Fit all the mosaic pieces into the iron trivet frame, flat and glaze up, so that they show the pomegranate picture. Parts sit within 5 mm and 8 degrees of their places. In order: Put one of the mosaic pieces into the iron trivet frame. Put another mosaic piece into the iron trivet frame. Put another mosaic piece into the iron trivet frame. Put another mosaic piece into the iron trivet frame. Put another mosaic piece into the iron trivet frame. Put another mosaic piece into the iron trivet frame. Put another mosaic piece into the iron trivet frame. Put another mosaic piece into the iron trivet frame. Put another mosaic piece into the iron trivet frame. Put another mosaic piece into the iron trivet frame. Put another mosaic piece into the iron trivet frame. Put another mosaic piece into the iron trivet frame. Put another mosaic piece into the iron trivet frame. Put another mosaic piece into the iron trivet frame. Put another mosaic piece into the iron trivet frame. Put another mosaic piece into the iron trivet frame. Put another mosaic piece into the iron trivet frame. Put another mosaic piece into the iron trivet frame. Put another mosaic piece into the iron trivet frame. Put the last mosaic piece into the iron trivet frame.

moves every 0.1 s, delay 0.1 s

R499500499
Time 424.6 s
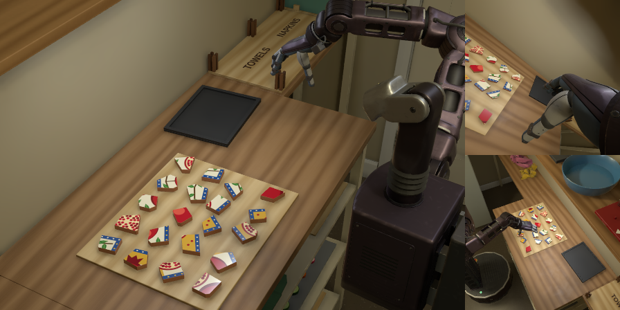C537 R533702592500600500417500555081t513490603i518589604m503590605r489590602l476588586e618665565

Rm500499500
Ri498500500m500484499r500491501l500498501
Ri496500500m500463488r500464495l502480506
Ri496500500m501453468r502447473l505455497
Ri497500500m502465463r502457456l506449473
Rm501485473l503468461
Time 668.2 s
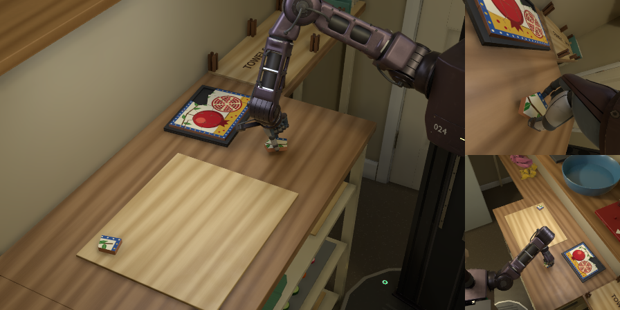C537 R527773629530595500500500600029t513510605i513566605m506536555r492533550l482533545e540674630

R468493536500476500500m500501498r500501498l500501498
R461496544500471500500e506498517
R457497548500469501500e506500518
R456499550500468501500e506503519
R456499550501467501500r500501499l500501499e506506521
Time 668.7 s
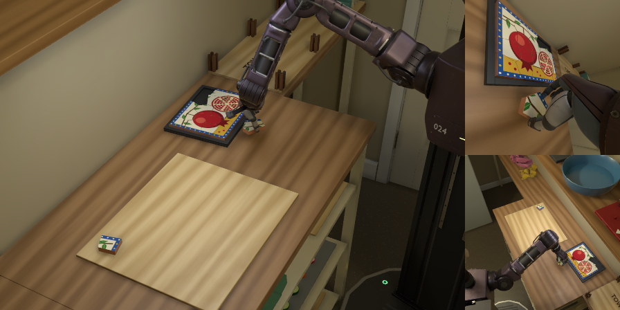C537 R508771650527596512457501590029t513510605i513566605m506537553r492534548l482534543e543673639

R457499551501467501500e505509522
R456499551501467501500e505513524
R456500551500467501500e504518524
R456501550500467501500r500501499e504524525
R458502549500469501500e504531526
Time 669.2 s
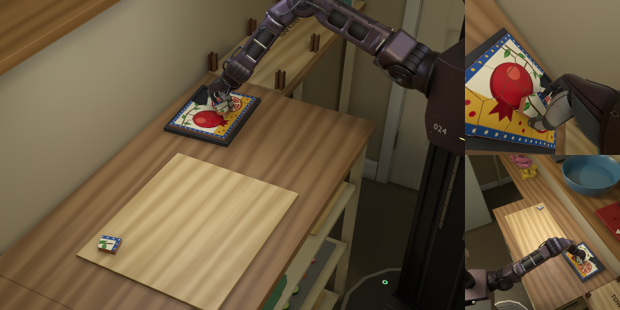C537 R489772672518596523420501560029t513510605i513566605m506537553r492535547l482535543e545678647

R462503545501471501500
R469503536501477501500
R477502526501483501500
R488501513500491501500
R496500504500496501500
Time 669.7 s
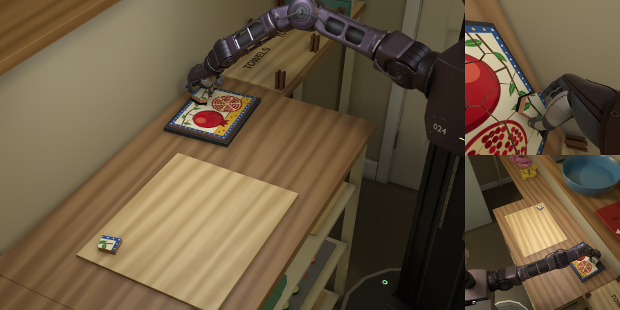C537 R473773690508595529403501525029t513510605i513566605m506537553r492536547l482535542e548694660

hold
R501499499
R501499499500500501500
hold
hold
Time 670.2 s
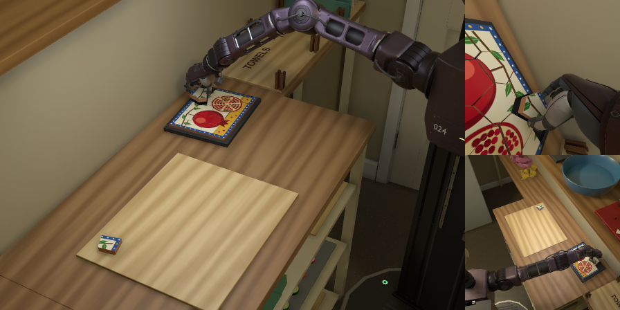C537 R472774691507596529403500523029t513510605i513566605m506537553r492536547l482535542e549697661

hold
hold
hold
R502498499
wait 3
R501503498
